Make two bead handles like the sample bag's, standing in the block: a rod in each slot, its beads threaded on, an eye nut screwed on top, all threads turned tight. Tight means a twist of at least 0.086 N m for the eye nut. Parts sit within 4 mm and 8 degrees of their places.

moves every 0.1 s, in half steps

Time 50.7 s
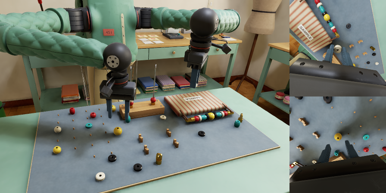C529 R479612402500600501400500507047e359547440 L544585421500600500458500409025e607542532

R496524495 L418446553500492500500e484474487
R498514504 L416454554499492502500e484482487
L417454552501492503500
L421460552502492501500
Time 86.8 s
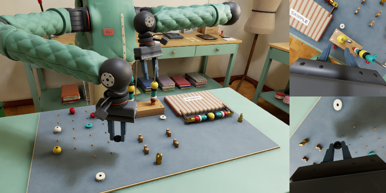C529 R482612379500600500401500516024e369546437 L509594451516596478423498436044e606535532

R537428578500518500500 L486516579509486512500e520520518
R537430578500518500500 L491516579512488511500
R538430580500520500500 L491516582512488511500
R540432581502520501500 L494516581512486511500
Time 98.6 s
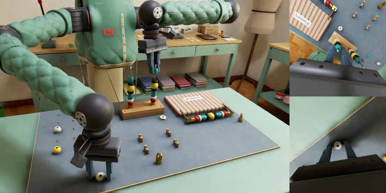C529 R471628351500600500400500507030e377554436 L512585442512598486425500434020e603533530

L501530503
L501508503
hold
R501498503500500500496
hold
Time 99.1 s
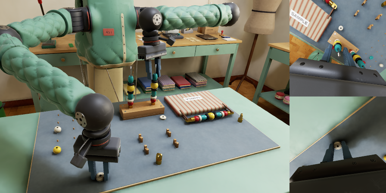C529 R471628351500600500400500507025e377555436 L512590442512598487425500434034e603535529

hold
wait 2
R501478507 L507498495502500501500
R503456515500502500500 L516498484504500505500
R509432537 L522498476509500509500
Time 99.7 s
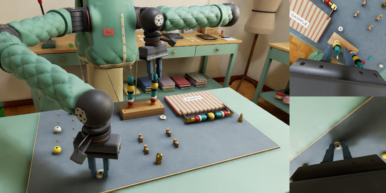C529 R471624352500600500400500508025e375553436 L513590440510599488425500434034e603536529

R516422559500504500500 L528500470510500510507
R519418574500506500500 L528506465514500512500e487524482
R520422584500506500500 L526512462517500514500
R521424587500506500500 L523522462518498517500
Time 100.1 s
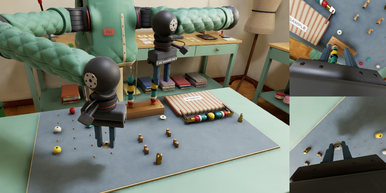C529 R475608367500600499401500511025e368545437 L519591432501600499425500434041e603539528

R522428589502506501500 L517532468518500517500
R522430592503506499500e495472504 L514542474518500517500
R520432593503506499500e497468505 L511548481518500517500
R520432596502506501500e500474504 L508556489518500517500
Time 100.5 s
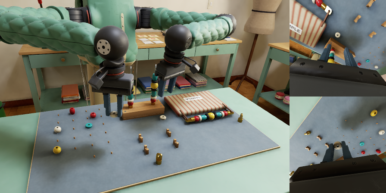C529 R479594385500600499401500515025e363537440 L522600426488598513425500434041e600549524

R522434597502506501500e503476504 L507560495516500516500
R521434598500508500500 L507556499514500512500
R520438600500508500500 L507548504511500508500
R521442603502508501500 L506538506508500507500
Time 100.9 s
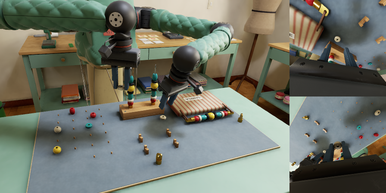C529 R483581405500600499402500521025e361530441 L524613425479595524425500434041e599558522

R523446604503506499500 L504528505506500506500
R522454601503506499500 L504514505503498504500
R520460596500506500500e519482499
R517472580500504500500e522484498
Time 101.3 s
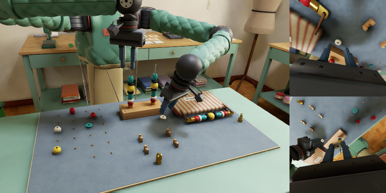C529 R487572426500600499403500525025e362525442 L524617426476594526426500433041e599562523

R515480561e520490497
R508492532502502501500
L500498500
hold
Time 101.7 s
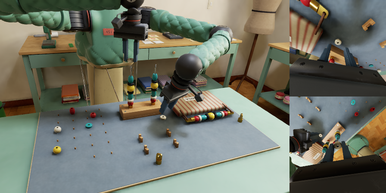C529 R488570434500600500404500527025e363523443 L524617425476594526426500433041e599562522

hold
hold
R502496505
R502496505 L502496505
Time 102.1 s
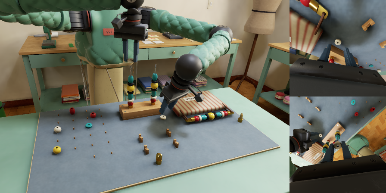C529 R488570434500600500404500527025e363523442 L524617425476594526426500433041e599562522

R502496505
L501496503
hold
hold
R501510503 L495516509
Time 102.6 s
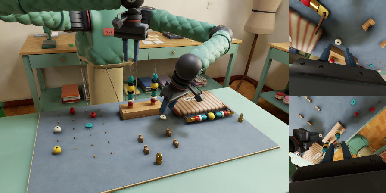C529 R489570434500600500404500527025e363523442 L524617426476594526426500433041e599561523

R501522503 L491536513
R501530503 L490542515
R501530503 L493534512
R501532503 L494522511
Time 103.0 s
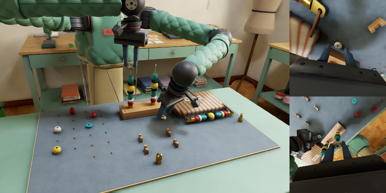C529 R488576434500600500404500527025e363526442 L522625428476594526426500433041e599566523

R501532503 L495514509500500500480
R501528503 L497506505
R501524503500500500514e507514495
R501514503 L501498503
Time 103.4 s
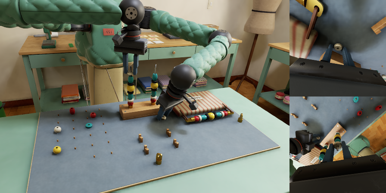C529 R488583434500600500404500527025e362529441 L521627428476594526426500433023e599567523

hold
hold
hold
hold
R501498503
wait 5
R502496501 L501498503
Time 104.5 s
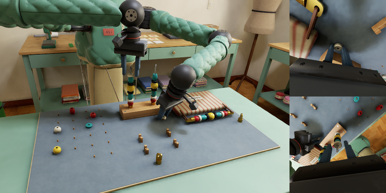C529 R488584434500600500404500527039e362529441 L521627429476594526426500433024e599567523

R500496500
hold
R501498503
hold
R502498501 L501494503
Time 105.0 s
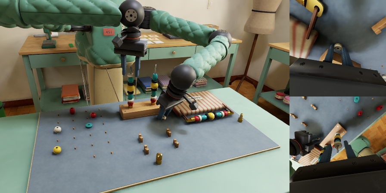C529 R488584434500600500404500527039e362529441 L521627429476594526426500433024e599567523

R496502491500502500500 L501476503
R487508477500506500500 L501454503e493478492
R473518467500508500500 L499428502
R458528463500510500500 L499410502
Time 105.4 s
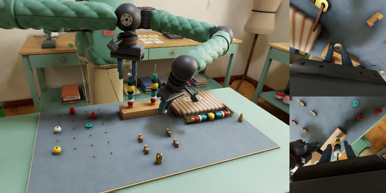C529 R484587428500600500405500531039e360531442 L521616428476594526426500433024e600562523

R443540471500510500500 L499398502
R433548484498510499500 L500390504
R428550497498510499500e444532515 L495388509
R428554506500510500500e445526518 L492386514
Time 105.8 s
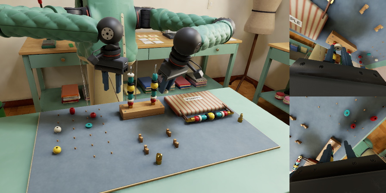C529 R470598424500600500407500538039e347537445 L521594429476594526426500433024e600552523

R430554512500510500500e446532519 L487388523
R432558515500510500500e448536519 L483394532
R440554513500508500500 L475410541
R447552510499506502500 L470426550
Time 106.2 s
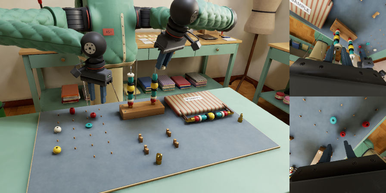C529 R457609426501600500410500543039e333543450 L517575435477594526426500433024e600541525

R462540507 L470454550e499482502
R473530503500502500500 L475476541e501492503
R486514504 L486492526
hold
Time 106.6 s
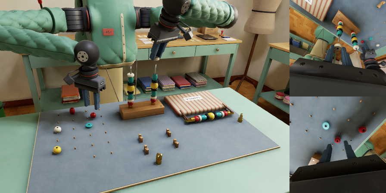C529 R451616427500600500411500545039e328546453 L511569443477594526426500433024e602538527

hold
hold
L502510501
L502522501
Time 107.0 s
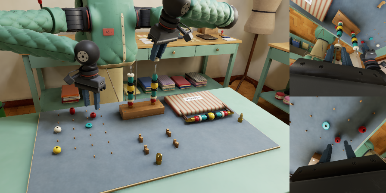C529 R451616427500600500411500545039e328546453 L511570443476594526426500433024e602538527

L502526501
L501522503
L501512503
hold
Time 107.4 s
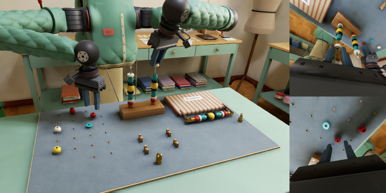C529 R451616427500600500411500545039e328546453 L511575442476594526426500433024e602541527

hold
hold
L501516503
L501534503
L503540504
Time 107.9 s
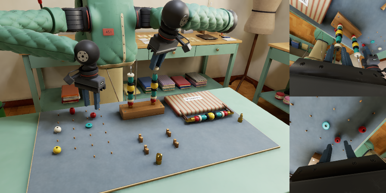C529 R451616427500600500411500545039e328546453 L511579442476594526426500433024e602543527

L503528504500502500515
L501514503
hold
hold
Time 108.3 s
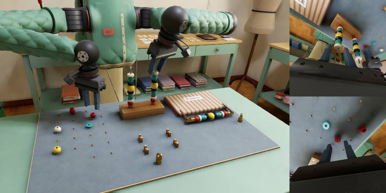C529 R451616427500600500411500545039e328546453 L511583442477594527425500434039e602546527

L499496506
L489496519494502499500e500498500
L476496535487508495500e503492504
L459504553480514491500e507492508
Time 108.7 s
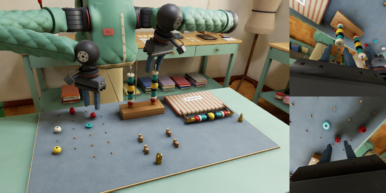C529 R451616427500600500411500545039e328546453 L508583447480596521423498437039e604544528

L451516564475518491500
L457538561473520487500
L473558549474520486500
L492576532472520485500
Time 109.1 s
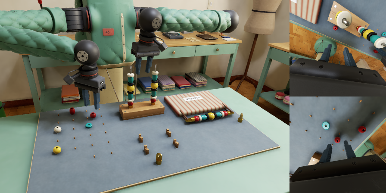C529 R451616427500600500411500545039e328546453 L500593458492600504414495450039e606544530

R502498501 L508586514472522485500
L523584496475522484500e510526508
L528582486476520482500
L527564480481516485500
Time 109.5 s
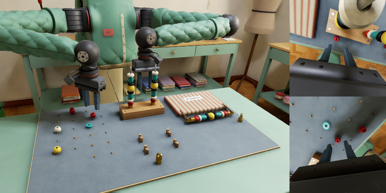C529 R451616427500600500411500545039e328547452 L504612457504599486407498464039e608549533

L520544484487512491500
L512524491492506493500
hold
hold
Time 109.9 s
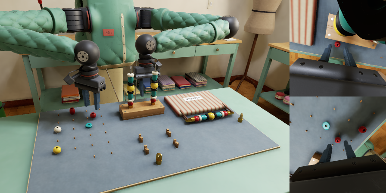C529 R451616427500600500411500545039e328547453 L506616455507598481405500468039e608551533

L501496503
L502500501
L504518497
L503536495
L504542493
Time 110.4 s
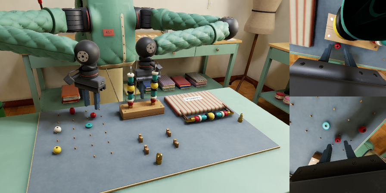C529 R451616427500600500411500545039e328547453 L507620454507598481405500468039e608553532

L503538495
L504524497
L502514501499500502481
L502506501
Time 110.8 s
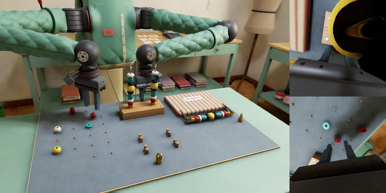C529 R451616427500600500411500545039e328547453 L507627452506598481405500468039e608557532

hold
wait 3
L501498503500500500496
hold
hold
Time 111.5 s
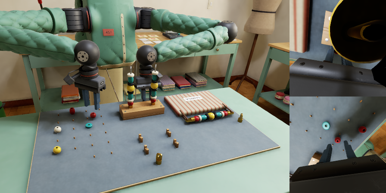C529 R451616427500600500411500545039e328547453 L507627452506598481405500468022e608557532

L502480505
L501460510500502500500
L504436518500504500500
L506418526500506500500
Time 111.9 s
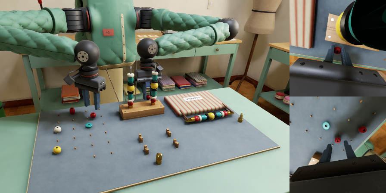C529 R451616427500600500411500545039e328547453 L508618455506598481405500470022e609554534

L509400530500508500500
L511392526500508500500e513444521
L512388516500508500500
L511388501500508500500
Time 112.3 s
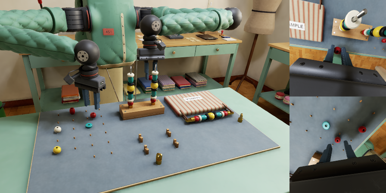C529 R451616427500600500411500545039e328546453 L510595459504598480403499476022e612541539

L511392481501508498500
L510398462500508500500
L509412446500508500500
L509428439500506500500
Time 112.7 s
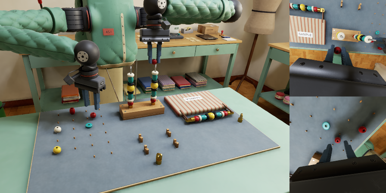C529 R451616427500600500411500545039e328546452 L512575449504598481402500481022e610532538

L505448441500504500500
L505462450e475486475
L504478472498502499500
L503490495
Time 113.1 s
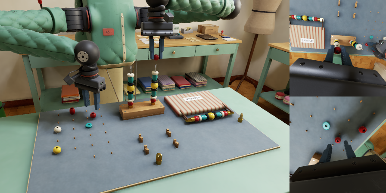C529 R451616427500600500411500545039e328546452 L512569440503598481401500483022e605528534

hold
hold
R501518503 L501512503
R500538500 L502524501
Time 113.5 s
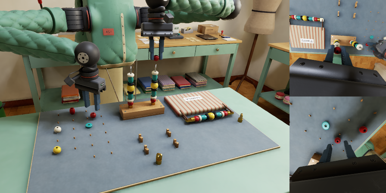C529 R451619427500600500411500545039e328547452 L512571441504598480401500483022e605528534

R500544500 L502530501
R501536503 L501528503
R502524505 L500526504
R501512503500500500480 L500522504
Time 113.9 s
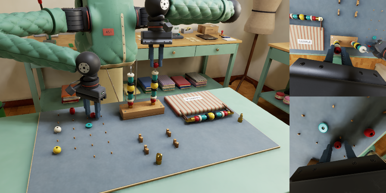C529 R451626427500600500411500545039e328550452 L513577440504598481401500483022e606532533

R501506503 L500518504
L501514503499500502514
L501508503
hold
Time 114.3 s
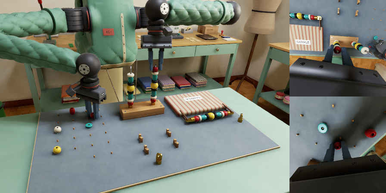C529 R451627427500600500411500545023e329551452 L512580440503598480401499483035e607534533

L501498503
hold
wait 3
R501484503499498502500e510492494 L508502486503502499500
R503468504499496502500e507488495 L517506468505504498496
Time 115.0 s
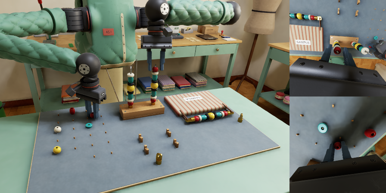C529 R451627427500600500411500545023e329550452 L513581439503598481401500483036e606534533

R505450503500490500500e509482496 L537516457509506500500
R509440505500482500500 L558526457511508501500
R516426509500478500500 L582532467511510501500
R524420511500478500500 L596530480509508500500
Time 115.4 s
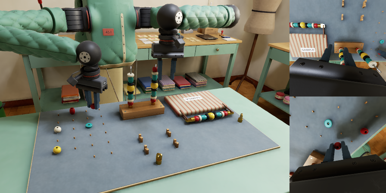C529 R453615427500600500406500534023e330545452 L525586430502599489401500489036e607539532

R529418514500478500500 L603532491507506499500
R532420513500478500500e535468485 L604534498506506501500
R535424510500480500500 L600534500506506501500
R540424511500482500500 L603534500504504500500
